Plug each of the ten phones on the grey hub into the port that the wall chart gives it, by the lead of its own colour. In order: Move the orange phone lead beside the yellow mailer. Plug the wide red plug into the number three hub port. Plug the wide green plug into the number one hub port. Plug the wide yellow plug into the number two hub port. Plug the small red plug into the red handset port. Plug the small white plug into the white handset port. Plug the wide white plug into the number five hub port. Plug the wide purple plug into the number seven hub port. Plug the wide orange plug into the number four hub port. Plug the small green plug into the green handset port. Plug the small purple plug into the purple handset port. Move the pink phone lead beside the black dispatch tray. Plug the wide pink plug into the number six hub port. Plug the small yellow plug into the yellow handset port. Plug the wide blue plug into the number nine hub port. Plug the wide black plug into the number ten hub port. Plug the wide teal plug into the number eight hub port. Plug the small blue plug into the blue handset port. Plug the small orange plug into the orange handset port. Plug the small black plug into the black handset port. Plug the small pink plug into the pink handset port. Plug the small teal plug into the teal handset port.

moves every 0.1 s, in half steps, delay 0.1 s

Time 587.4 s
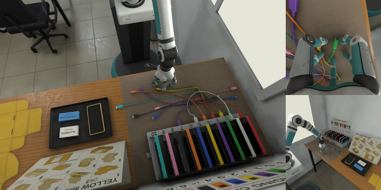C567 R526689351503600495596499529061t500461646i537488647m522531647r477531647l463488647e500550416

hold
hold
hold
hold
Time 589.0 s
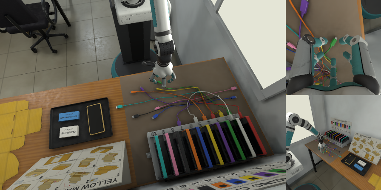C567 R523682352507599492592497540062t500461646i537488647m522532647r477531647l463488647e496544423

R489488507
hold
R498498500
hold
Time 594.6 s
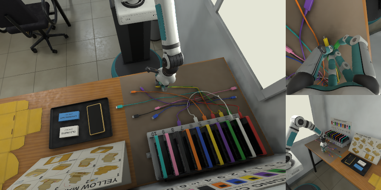C567 R525685347492599509593504538000t500490648i535488646m504501649r494499648l483493644e502554412

R500472498513500511500
R498480500510500508500
R498490500
hold
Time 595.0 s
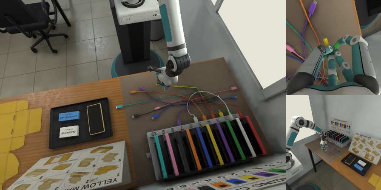C567 R525682347486598516592507538000t500490648i535488646m504501649r494499648l483493644e504555410

hold
hold
hold
R497508503492500494500
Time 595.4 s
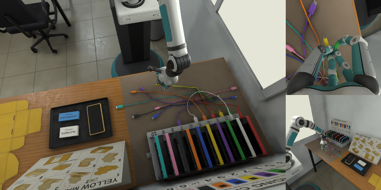C567 R525682347486598516592507538000t500490648i535488646m504501649r494499648l483493644e504555410

R497516503487500489500
R495518505486500487500
R495520505486502487500
R495520505485502487500
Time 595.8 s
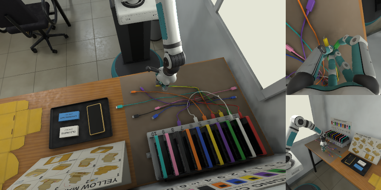C567 R525686347495600506593502538000t500490648i535488646m504501649r494499648l483493644e502553413

R497518505487500489500
R497514503492500494500
R499510502
R499510502
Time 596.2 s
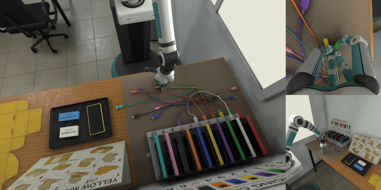C567 R525689348500600500593500537000t500490648i535488646m504501649r494499648l483493644e501552413

R499510502
hold
hold
R498498500500500500500
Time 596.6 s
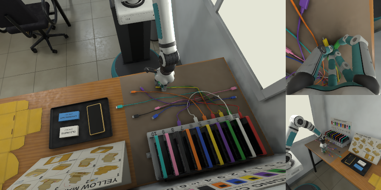C567 R525690347499600500593500537000t500490648i535488645m504501649r494499648l483493644e501553413

hold
hold
hold
R499498502500500500500
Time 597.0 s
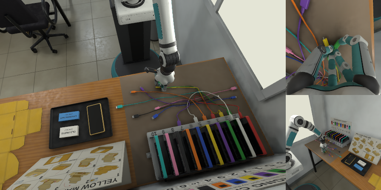C567 R525690347499600500593501537000t500490648i535488645m504501649r494499648l483493644e501553413

hold
R498498500
hold
Rr511491492
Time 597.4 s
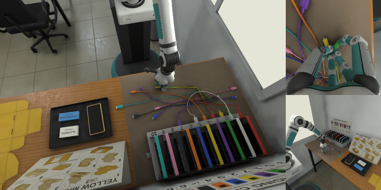C567 R525689347499600501593501537000t500490648i535488646m504501649r494499648l483493644e501553413

Rt500508495i491503498m493495495r508495495l504503498
Rt500493498i495502499m504511501r497510500l494499500
Rt500476501i499501501m514524500r485526501l484496502
Rt500473501i501500501m517528499r485527499l482495502
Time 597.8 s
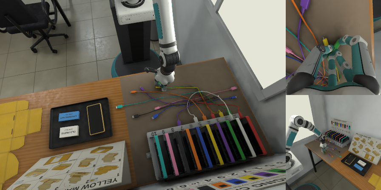C567 R525689347499600501593501537008t500483647i534489646m506507649r491504649l478493644e501553413

Rt500479500m517524499r484529497
Rm511515498r492517498
Ri502499500m505507498r497509498
Ri502499500r500502500
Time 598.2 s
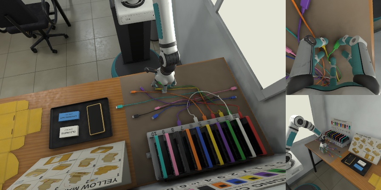C567 R525689347499600501593501537058t500463647i535489647m521529647r478530647l465489646e501553413

Ri502500500
hold
hold
Ri499500500
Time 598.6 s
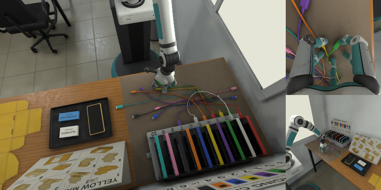C567 R525689347499600500593501537060t500462647i537488646m523531646r478530647l464488646e501553413

hold
hold
hold
hold
hold
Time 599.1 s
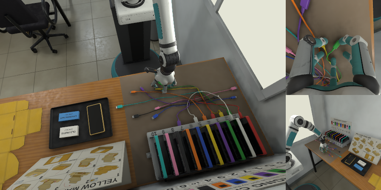C567 R525689347499600500593501537060t500462647i536488646m523531646r478530647l464488646e501553413

hold
hold
hold
hold
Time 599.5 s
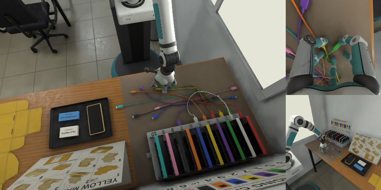C567 R525689347499600500593501537060t500462647i536488646m523531646r478530647l464488646e501553413

hold
hold
hold
R497502503497500497500
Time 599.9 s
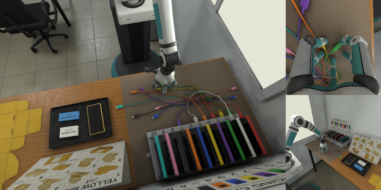C567 R525689347499600500593501537060t500462647i536488646m523531646r478530647l464488646e501553413

R497506505492500494500
R497504505492500492500
R497500503492500492500
R496498501492500492500
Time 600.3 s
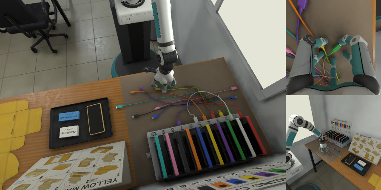C567 R525690348503600496593498537060t500462647i535488646m523531646r478530647l464488646e500551414

R497500503490500492500i501500501
R497500503492500494500
hold
hold
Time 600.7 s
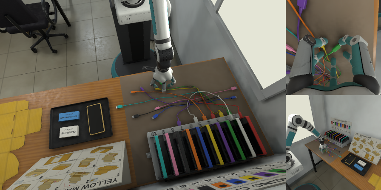C567 R524690348508599491593496537060t500462647i535489646m523531646r478530647l464488646e498549416

R500500500i502500502r499501500
R498490500t500499500i503499502l499500500
R500480500i503499502
R514478488i501500500
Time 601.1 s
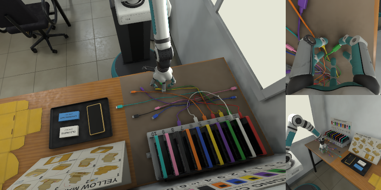C567 R524689348508599491593496537061t500462647i537488647m523531646r478531647l464488647e498549417

R527488477i500500499
R522502480
R507510494
R498512500
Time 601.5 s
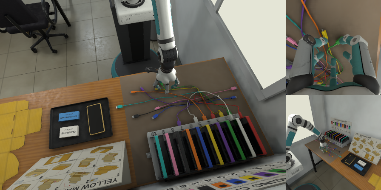C567 R529687344508599491593496537061t500462647i537488647m523531646r477531647l463488647e500550415

R497514503
R499514502t500498501
R499514504
R499512515501504496500t500497502
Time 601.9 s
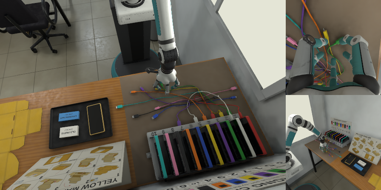C567 R529687344507599490593498537060t500463645i537489646m523531646r477531647l463488647e500551415

R500512525501506496500t500496502
R500512533501508496500i501500501
R500512535501510496500t500496502
R500510533501510496500t500496502
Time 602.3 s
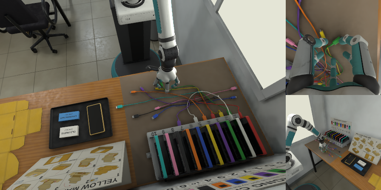C567 R529688347507599488594497534060t500463646i536488646m523531646r477531647l463488647e500549417

R500502527499510496500t500499500
R501498529500510498500t500501499
R500498527500508498500t500502499
R500498516i501500500
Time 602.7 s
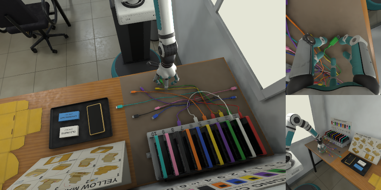C567 R530689353507599488596496527062t500460647i536488647m523531646r477531647l463488647e501547420

R498496507
R499486502
R497476503
R488472511500502500500
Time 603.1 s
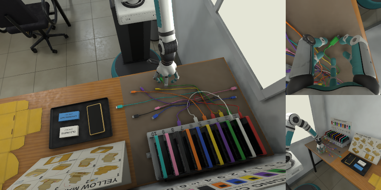C567 R530687355508599487597495525061t500461647i537488647m523531646r477531647l463488647e500545422

R481474521502504501500
R477474524502506501500
R477476522
R485486514502502500500
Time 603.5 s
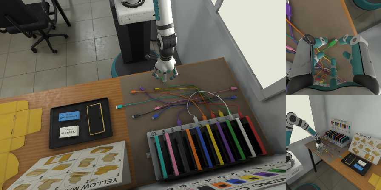C567 R527682359507599488597496522061t500461647i537488647m523531646r477531647l463488647e497542427

R493494506
hold
hold
hold
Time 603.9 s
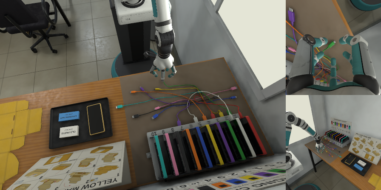C567 R525681360507599489598496521061t500461647i537488647m523531646r477531647l463488647e496541429

R501506489500510500500
R506512476500522502500
R509516471500526502500
R507514471500524500500
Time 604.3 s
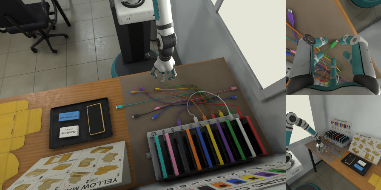C567 R526683357505599489599496511061t500461647i537488647m523531646r477531647l463488647e497543426

R505510478500520500500
R502508485500516500500
R500514492
R500520498
